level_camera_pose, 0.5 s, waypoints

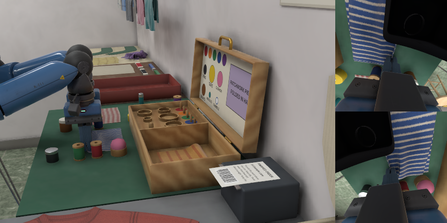R -236 403 956, 0 100 0, 98 0 19, 2. L -261 403 1080, 0 100 0, -98 0 -19, 6. Base. Camera 1177, -1 31 95, 100 3 0
R441601489500600500598500519002 L435601520500600500402500481006 B500500500

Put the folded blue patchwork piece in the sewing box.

R442601489500600500598500519000 L436601520500600500402500481007
